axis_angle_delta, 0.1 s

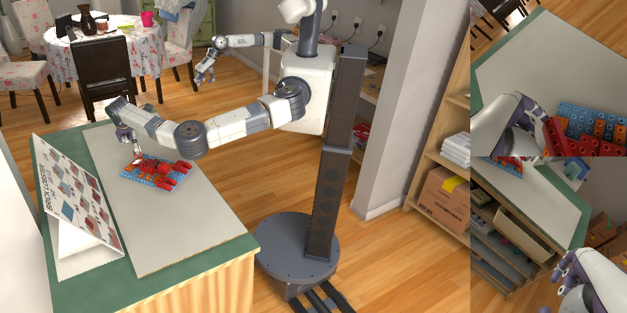R 562 -286 127, 0 0 -100, 64 77 0, 21, tips 17 22 107, 17 72 108, 6 44 74, -10 40 66, -21 39 60. L 644 279 89, -22 14 -97, -59 77 25, 39, tips 15 -9 125, 15 -82 125, 6 -45 62, -10 -43 56, -22 -42 51. Base. Camera -60 1284 888, 23 -78 -58, -96 -28 -1

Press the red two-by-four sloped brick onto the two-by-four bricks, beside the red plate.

right position: 0.0 0.0 0.0; rotation: -0.89 0.44 -0.07 0.1; gripper: 2.1; thumb: 0.0 -0.1 0.0; index: -0.1 0.0 0.0; middle: 0.0 0.0 0.0; ring: 0.0 0.0 0.0; little: 0.0 0.0 0.0
left position: -1.5 0.6 0.1; rotation: -0.21 -0.24 -0.95 20.4; gripper: 2.4; thumb: 0.1 -2.0 -0.2; index: 0.1 2.0 -0.2; middle: 0.0 0.0 0.0; ring: 0.0 0.0 0.0; little: 0.0 0.0 0.0
base: 0.0 0.0 0.0
